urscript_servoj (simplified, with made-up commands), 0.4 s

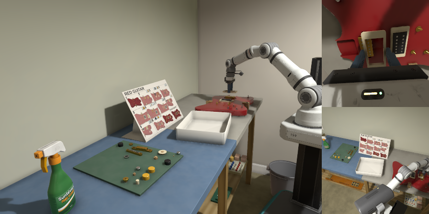R joints 110 47 65 0 68 -35, -170 -636 117, 0 0 -100, 97 26 0, 55. Torso joints 513. Base. Camera 1457 308 501, -64 -72 -26, -73 68 -5
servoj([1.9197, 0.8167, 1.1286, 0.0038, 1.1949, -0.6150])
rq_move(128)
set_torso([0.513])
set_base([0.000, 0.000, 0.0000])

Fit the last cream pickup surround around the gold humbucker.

servoj([1.9339, 0.8545, 1.0801, 0.0054, 1.2063, -0.6338])
rq_move(140)
set_base([0.001, 0.000, 0.0012])
